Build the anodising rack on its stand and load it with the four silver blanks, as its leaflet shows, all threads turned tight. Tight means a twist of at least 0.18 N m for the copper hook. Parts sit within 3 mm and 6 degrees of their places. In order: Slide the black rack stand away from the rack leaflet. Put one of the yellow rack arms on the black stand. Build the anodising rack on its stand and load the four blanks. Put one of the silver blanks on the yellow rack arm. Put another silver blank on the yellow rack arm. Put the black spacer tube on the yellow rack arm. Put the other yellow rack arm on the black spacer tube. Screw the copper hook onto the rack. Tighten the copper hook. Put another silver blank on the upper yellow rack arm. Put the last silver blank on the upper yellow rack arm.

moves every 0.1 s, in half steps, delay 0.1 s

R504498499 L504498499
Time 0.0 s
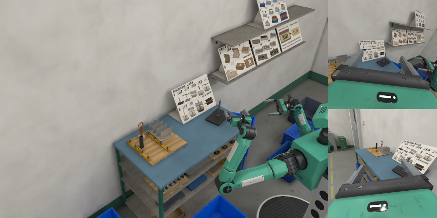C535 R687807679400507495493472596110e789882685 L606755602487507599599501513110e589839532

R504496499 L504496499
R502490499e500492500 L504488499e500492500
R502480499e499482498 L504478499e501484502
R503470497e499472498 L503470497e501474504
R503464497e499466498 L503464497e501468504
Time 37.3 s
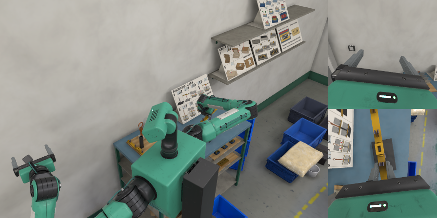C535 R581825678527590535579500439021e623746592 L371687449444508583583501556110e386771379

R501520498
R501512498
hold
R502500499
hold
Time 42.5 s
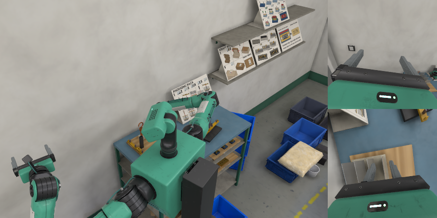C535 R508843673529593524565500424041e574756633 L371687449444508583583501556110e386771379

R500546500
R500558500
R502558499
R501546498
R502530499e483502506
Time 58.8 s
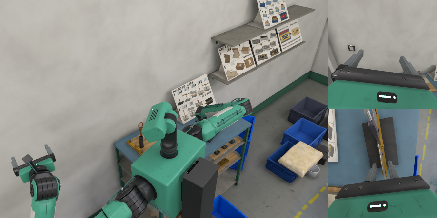C535 R576848671523593528579500439033e618747600 L371687449444508583583501556110e386771379

R486456493
R469466492
R443472488500502500500
R421470483500504500500
R408470479500504500500
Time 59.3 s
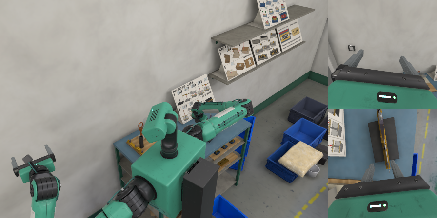C535 R567838669523593528578500438050e619747598 L371687449444508583583501556110e386771379

R401474476500504500500
R397480477500506500500
R395486478500506500500
R395492476500506500500
R395494476500506500500
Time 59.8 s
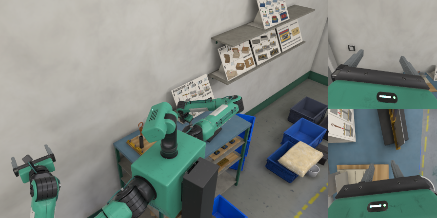C535 R540833663524593527575500434050e608750611 L371687449444508583583501556110e386771379

R395496476500506500500
R396498475500506500500
R396500475500506500500
R395502478499506498500
R395504478e400508551
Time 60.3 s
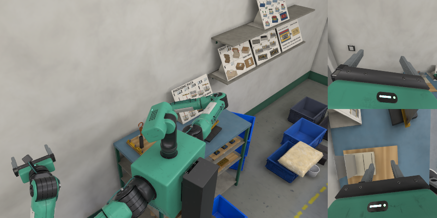C535 R512833657526593526571499430050e588754626 L371687449444508583583501556110e386771379

R395504478500504500500e398504543
R397502477501506502500e396510535
R396506473500506500500
R396508475500506500500
R395508478
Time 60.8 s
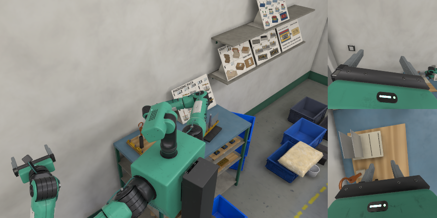C535 R484834650529593525568498427050e561757637 L371687449444508583583501556110e386771379

R397508479500504500500
R403506478500504500500
R420506479e413510500
R445504485501502502500e437504498
R467500492
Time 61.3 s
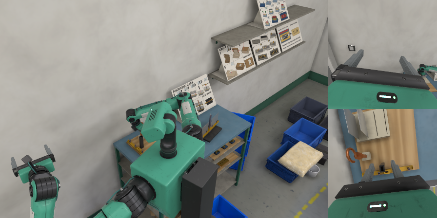C535 R459837645530593523565498424050e534761639 L370687449444508583583501556110e386771379

R485498498
R498500499
R502500499
hold
hold
hold
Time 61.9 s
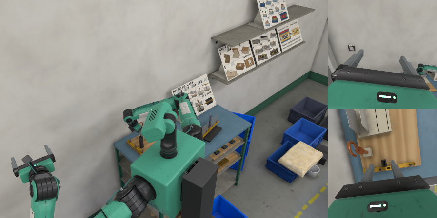C535 R455837644529593523565499424050e529762638 L371687449444508583583501556110e386771379

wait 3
R508522498502500499500
R510546497
R507560496502500501500
R504560499
R504550499
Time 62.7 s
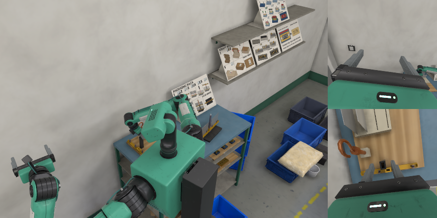C535 R456845644529592524565500424050e529765638 L371687449444508583583501556110e386771379

R502532499
R502514499
hold
hold
R502500499500500500460
